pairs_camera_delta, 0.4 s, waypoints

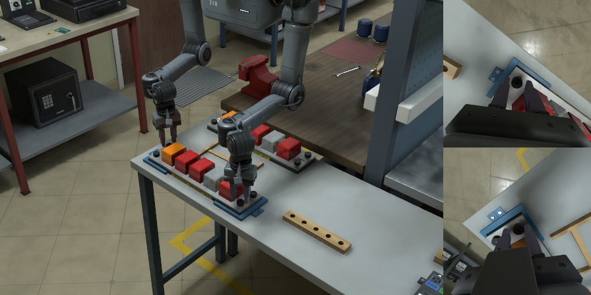R -199 -24 1983, 1 83 56, 92 -22 31, 32. L 60 161 1707, 2 83 56, -96 -15 25, 33. Base. Camera 1154, -1 -83 -56

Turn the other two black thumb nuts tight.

R: position x=+2 y=+14 z=+11 rotation rx=+0.0 ry=+0.2 rz=+0.1 | L: position x=+1 y=+15 z=+12 rotation rx=+0.0 ry=+0.1 rz=+0.0 | base forward=+0 left=+0 turn_left=+0.0
